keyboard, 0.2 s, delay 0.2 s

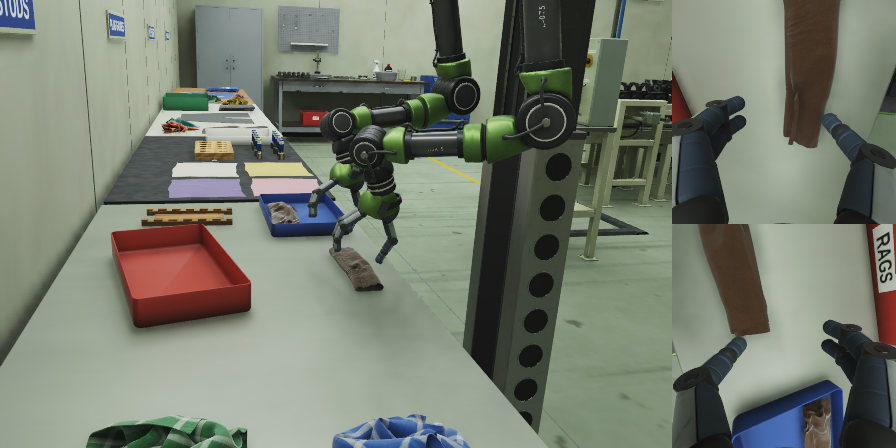R 6 407 1409, -31 88 -36, -91 -38 -17, 84, tips 0 -51 146, 12 50 147, -12 50 147. L 67 426 1231, -34 94 4, 93 33 15, 85, tips 0 52 145, 12 -50 146, -12 -50 146. Base. Camera 1316, 1 29 96, 100 -4 0

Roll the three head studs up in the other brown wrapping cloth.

R> a3 f1 w8 l2 L> f4 l2
